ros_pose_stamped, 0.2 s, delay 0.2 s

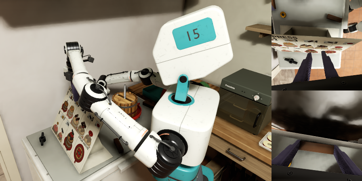R 716 -323 33, 32 -12 -94, -36 -93 0, 99. L 559 31 323, -1 0 -100, -97 26 1, 30. Base. Camera -61 710 861, 37 -80 -47, -90 -44 4
right_pose: {position: {x: 0.7164, y: -0.3232, z: 0.0334}, orientation: {x: 0.968, y: -0.181, z: 0.171, w: 0.032}}
right_gripper: {position: 0.0989}
left_pose: {position: {x: 0.5592, y: 0.0313, z: 0.3230}, orientation: {x: 0.609, y: -0.793, z: -0.002, w: 0.004}}
left_gripper: {position: 0.0296}
base: {forward: 0.0000, left: 0.0000, turn_left: 0.000}

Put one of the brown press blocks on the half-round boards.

right_pose: {position: {x: 0.7055, y: -0.3226, z: 0.0716}, orientation: {x: 0.969, y: -0.174, z: 0.171, w: 0.033}}
right_gripper: {position: 0.0900}
left_pose: {position: {x: 0.5591, y: 0.0313, z: 0.3230}, orientation: {x: 0.609, y: -0.793, z: -0.002, w: 0.003}}
